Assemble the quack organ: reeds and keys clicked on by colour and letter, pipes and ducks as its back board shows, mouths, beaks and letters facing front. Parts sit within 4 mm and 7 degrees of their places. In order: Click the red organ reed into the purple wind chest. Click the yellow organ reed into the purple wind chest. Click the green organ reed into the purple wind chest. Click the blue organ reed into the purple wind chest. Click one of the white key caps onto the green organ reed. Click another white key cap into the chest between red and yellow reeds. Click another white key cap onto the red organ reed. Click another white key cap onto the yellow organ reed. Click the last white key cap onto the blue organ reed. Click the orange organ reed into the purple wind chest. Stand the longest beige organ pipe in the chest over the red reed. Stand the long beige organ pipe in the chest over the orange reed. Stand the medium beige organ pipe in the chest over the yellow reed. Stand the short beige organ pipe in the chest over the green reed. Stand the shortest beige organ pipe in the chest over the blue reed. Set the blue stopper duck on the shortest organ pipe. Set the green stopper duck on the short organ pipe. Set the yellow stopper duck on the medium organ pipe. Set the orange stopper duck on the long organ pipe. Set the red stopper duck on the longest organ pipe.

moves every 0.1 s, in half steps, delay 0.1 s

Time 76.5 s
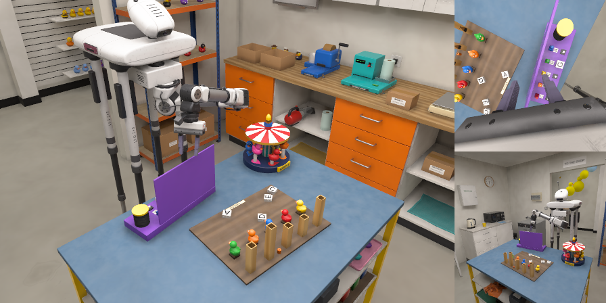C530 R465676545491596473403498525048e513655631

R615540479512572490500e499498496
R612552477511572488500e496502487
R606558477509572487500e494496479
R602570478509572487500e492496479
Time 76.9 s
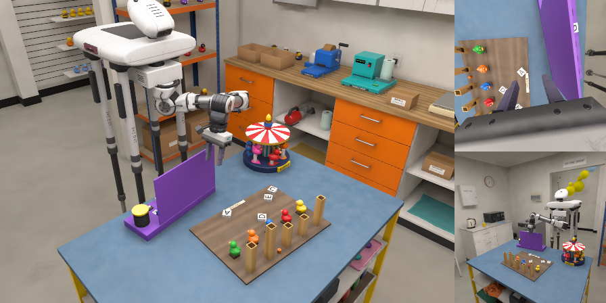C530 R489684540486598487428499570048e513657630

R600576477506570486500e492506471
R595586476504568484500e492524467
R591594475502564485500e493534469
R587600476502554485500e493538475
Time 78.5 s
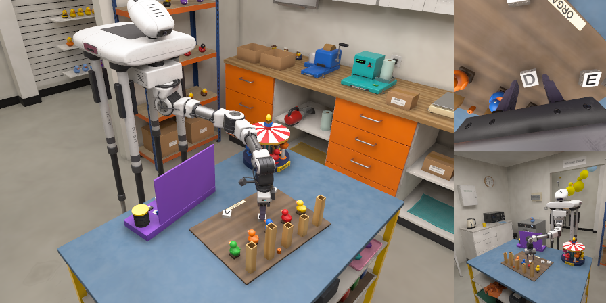C530 R534738529499600499506501600048e507677615

R499528498
R500520500500500500474
R500512500
R500506500
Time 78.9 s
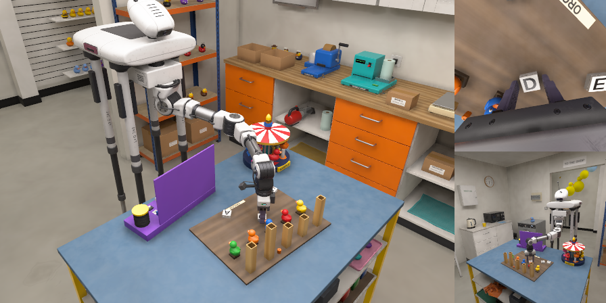C530 R534743529499600500506500600047e507679614

hold
hold
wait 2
R496490501
R493474504
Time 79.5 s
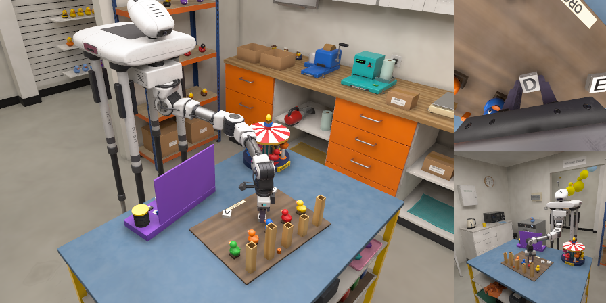C530 R534743529499600500506500600033e507680614

R480434510500492500500
R465400517500480500500
R452382520500458500500e518448532
R446384522500440500500
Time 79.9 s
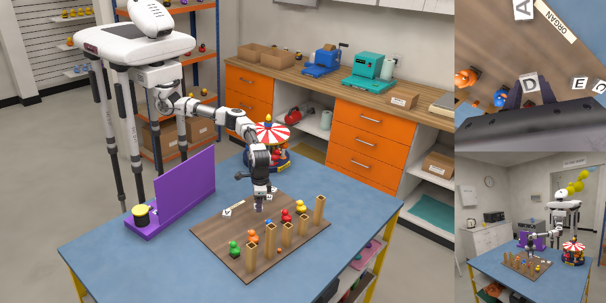C530 R529728531499600499496501600033e509675618

R440392522501424502500e509448524
R438402523501416502500e506452521
R434410524501410502500e504458522
R428414525501410502500e501446518
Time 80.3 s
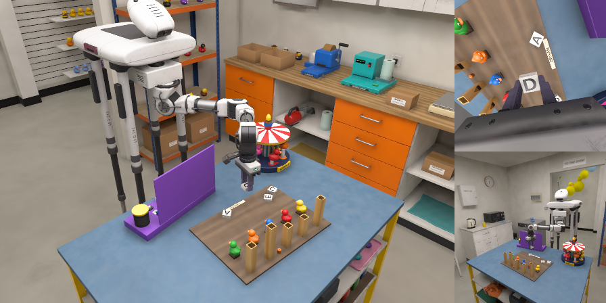C530 R517706536500600499445501584033e511665624

R423422529501408502500e498430521
R420424532501408502500e496434522
R417432537501408502500e495442526
R414438540501410502500e495450524
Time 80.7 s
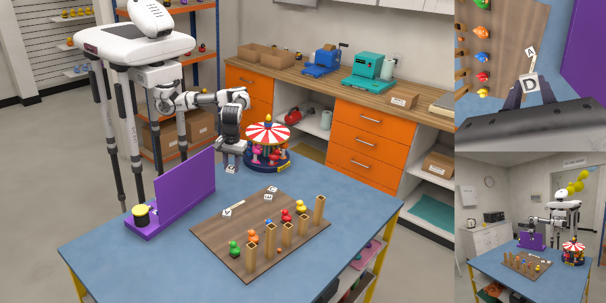C530 R501690542500600499406500533033e511652629

R411446545501410502500e493450527
R408452550501410502500e492450529
R408464556501410502500e491452534
R406476563501412502500e496466535
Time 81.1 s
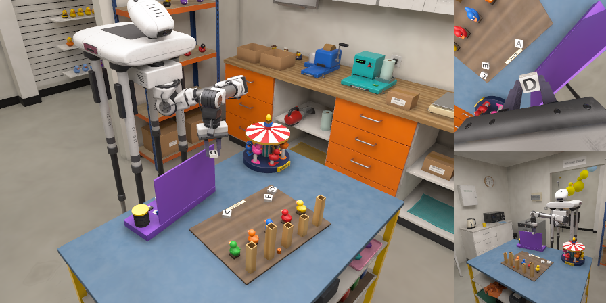C530 R483679552500600499404500471033e510642635

R405500574501422502500e497474540
R409526579501434502500e498478544
R427562570501454504500e506498542
R449584553501474504500e510516528
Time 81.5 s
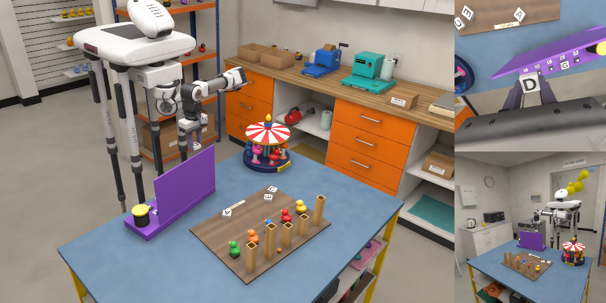C530 R465681567500600499432500427033e509635643

R475574528
R491546511
R499518502
hold
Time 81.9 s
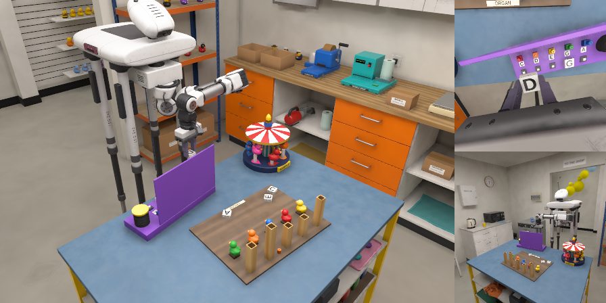C530 R460694573499600500437499422033e511638647

R500500500
hold
B499499500
B493495500
B483487499
B475482498
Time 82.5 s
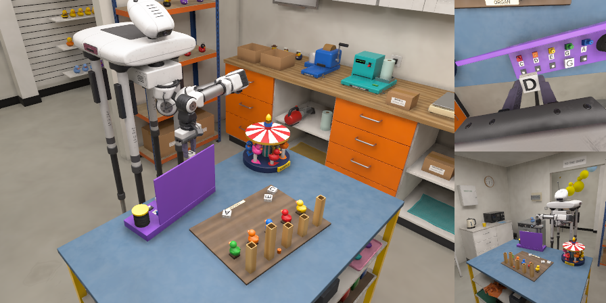C530 R459694573499600500437499422033e510639647

B476482498
B486490499
hold
hold
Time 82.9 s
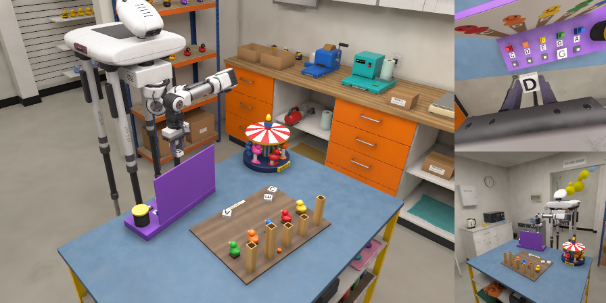C530 R447693574499600500436499423033e499639648

hold
hold
hold
hold
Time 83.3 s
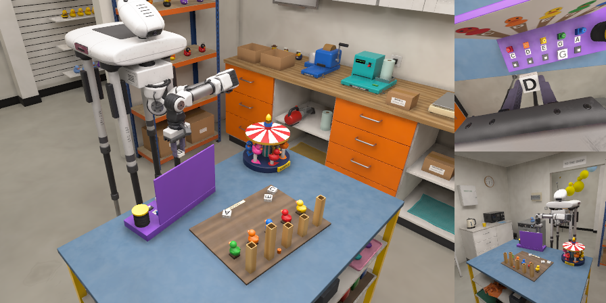C530 R448694574499600500437499423033e500639648

R500510500
R498526501
R500566500
R502604499
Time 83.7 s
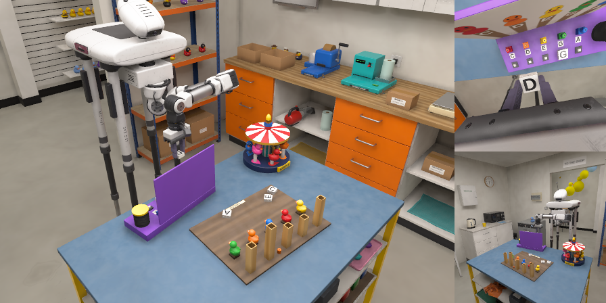C530 R448696574499600500436499423033e500640648

R500626500e512550484
R500628500e509550483
R500608500e508546485
R500582500
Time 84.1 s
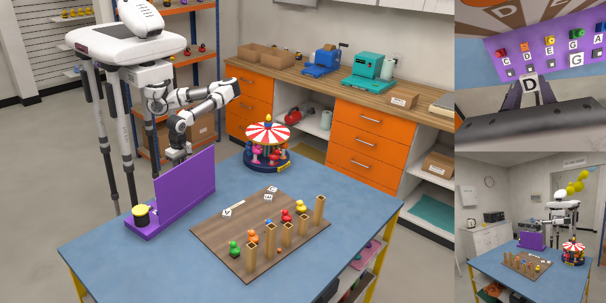C530 R448720574499600500436499423033e503650645

R500548500
R498522501
hold
R500502500
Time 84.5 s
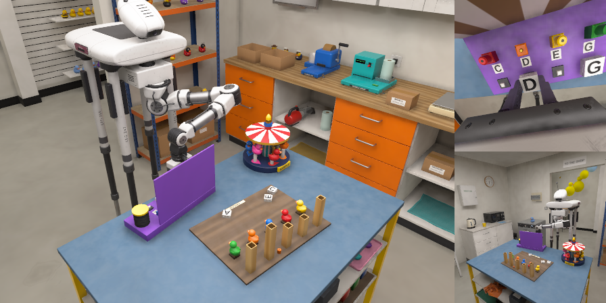C530 R447732574498600500437499423033e504656643

hold
hold
R502508499
R502516499
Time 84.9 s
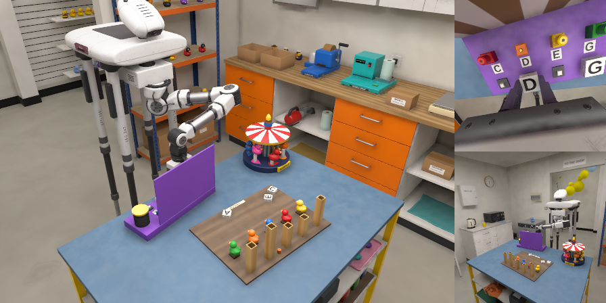C530 R447732574498600500437499423033e504656643

R500520500
R500520500
R500524500
R502528499
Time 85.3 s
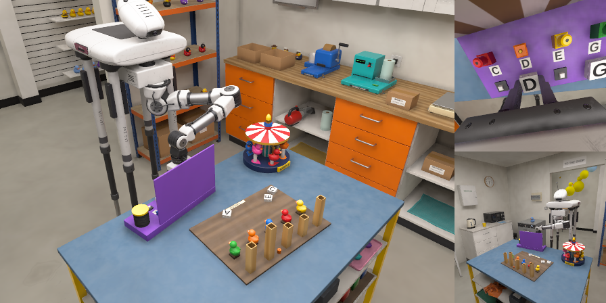C530 R447735574499600500437499423033e504658643

R502530499
R502528499
R502516499e499500498
R500502500
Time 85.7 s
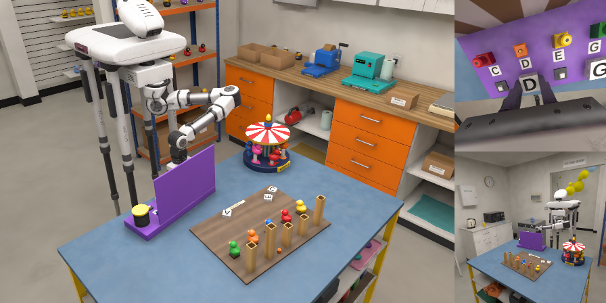C530 R447735574499600499437499423033e504658643

R500500500
hold
hold
R500500500500498500510
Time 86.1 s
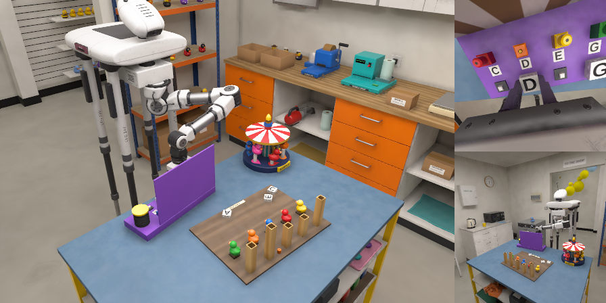C530 R447735574499600499437499423033e504657643

hold
hold
hold
hold
hold
